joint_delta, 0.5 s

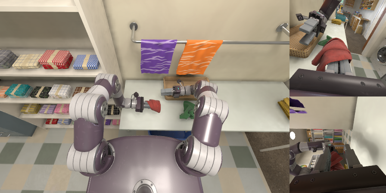R joints 20 72 32 44 -112 -93 -74, 502 -131 165, 0 99 -15, 22 -14 -96, 40. L joints -5 51 50 74 -86 -80 -173, 391 -61 167, -1 -98 -17, -100 0 3, 7. Torso joints 813. Base. Head 0 57. Camera 13 -1 875, 54 0 -84, 0 -100 0

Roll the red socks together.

R502483512516506516500500 L500500500500500500500493
